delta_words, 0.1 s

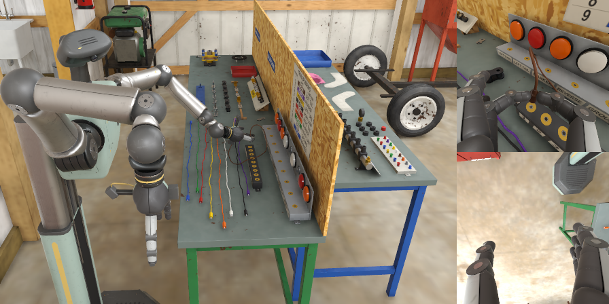R -162 622 717, 0 100 0, -6 0 100, 126, tips 0 -75 145, 23 74 147, 0 74 147, -23 74 147. L 115 965 1860, 72 43 54, 61 -5 -79, 7, tips 0 14 129, 23 -78 145, 0 -10 131, -23 -83 144. Base. Camera 1057, 0 49 87, 100 0 0

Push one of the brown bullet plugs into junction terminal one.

R tipaway 0 L right 1 down 10 close 7t500478483i500500500m500534467r500500500 B500500500
